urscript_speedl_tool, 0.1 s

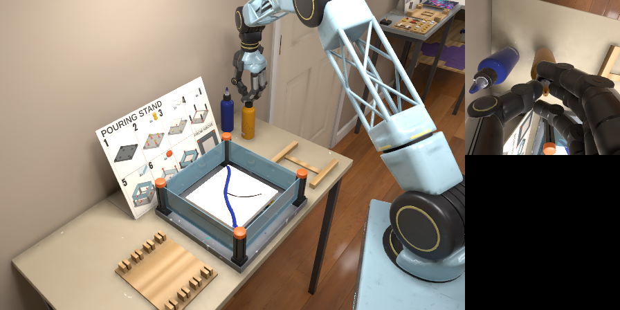R 56 712 1253, 0 100 0, 86 0 -51, 5, tips 0 -11 174, 30 0 174, 0 18 178, -30 -2 174. Base. Camera 897, 0 62 78, 100 0 0

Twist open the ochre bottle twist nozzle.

speedl(in_tool([-0.013, 0.002, 0.000, 0.00, 0.00, -1.75]), a=5)
rq_move(255)
set_thumb([0.000, 0.000, 0.000])
set_index([0.000, 0.000, 0.000])
set_middle([0.000, 0.000, 0.000])
set_ring([0.000, 0.000, 0.000])
set_base([0.000, 0.000, 0.00])
